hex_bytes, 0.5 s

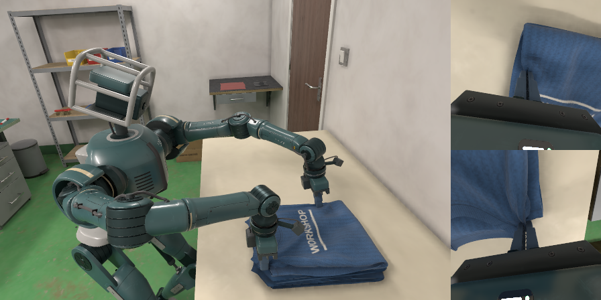R 71 611 534, 1 100 0, 5 0 -100, 4. L 284 592 762, 18 98 1, 4 1 -100, 2. Base. Camera 1467, -2 44 90, 100 6 0

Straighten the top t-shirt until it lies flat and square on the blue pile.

80681C742800800800F76800800800800800800FD2800800800
